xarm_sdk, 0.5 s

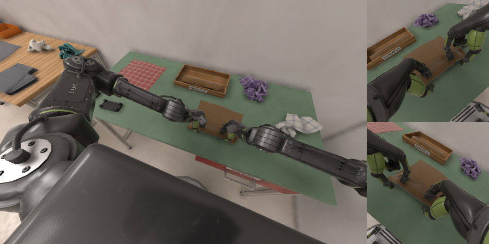R 388 -53 906, -13 29 -95, 97 24 -6, 23, tips 15 28 124, 23 66 125, 6 66 126, -10 40 66, -22 39 60. L 383 60 906, -13 -30 -95, -97 22 7, 22, tips 15 -29 124, 23 -65 125, 7 -65 126, -10 -40 66, -21 -39 59. Base. Head 22 58. Camera 87 26 1428, 49 20 -85, 38 -93 0
right.set_servo_cartesian([388.1, -53.2, 905.7, -176.1, -18.4, 102.5])
right.set_gripper_position(202)
right.move_thumb(14.9, 28.0, 124.3)
right.move_index(23.5, 65.6, 125.2)
right.move_middle(6.3, 66.0, 125.7)
right.move_ring(-10.1, 40.4, 66.3)
right.move_little(-21.6, 39.0, 60.0)
left.set_servo_cartesian([382.7, 60.2, 906.0, 175.8, -18.5, -101.2])
left.set_gripper_position(192)
left.move_thumb(15.0, -28.5, 124.3)
left.move_index(23.3, -65.1, 125.2)
left.move_middle(6.7, -65.4, 125.5)
left.move_ring(-9.5, -40.0, 66.0)
left.move_little(-21.0, -39.4, 59.2)
base.move(0.0, 0.0, 0.0)
head.move(22.1, 58.0)

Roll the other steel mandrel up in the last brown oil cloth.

right.set_servo_cartesian([409.6, -53.5, 910.5, -164.0, -20.4, 98.4])
right.set_gripper_position(203)
right.move_thumb(15.0, 28.0, 124.3)
right.move_index(23.5, 65.8, 125.2)
right.move_middle(6.3, 65.0, 125.7)
right.move_ring(-10.4, 40.7, 66.4)
right.move_little(-21.4, 39.1, 60.0)
left.set_servo_cartesian([404.4, 61.3, 911.1, 163.6, -20.3, -97.1])
left.set_gripper_position(195)
left.move_thumb(15.0, -28.4, 124.3)
left.move_index(23.8, -64.7, 125.7)
left.move_middle(6.8, -65.5, 125.6)
left.move_ring(-9.5, -39.9, 66.0)
left.move_little(-21.5, -39.3, 58.9)
head.move(21.9, 58.0)
